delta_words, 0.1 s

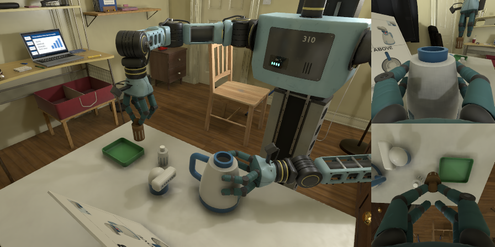R -138 343 603, 1 100 0, -84 0 55, 13, tips 18 -15 131, 19 14 131, -19 11 130, -19 -13 130. L 107 421 442, -100 0 0, 0 1 100, 69, tips 18 42 131, 19 -44 131, -19 -56 131, -19 55 131. Base. Camera 522, 0 52 85, 100 -1 0

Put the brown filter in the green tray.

R left 47 down 35 away 29 tipaway 0 close 13t500503499i500495498m500500500r500500500 L left 1 close 15t500473496i499542490m499539498r499464499
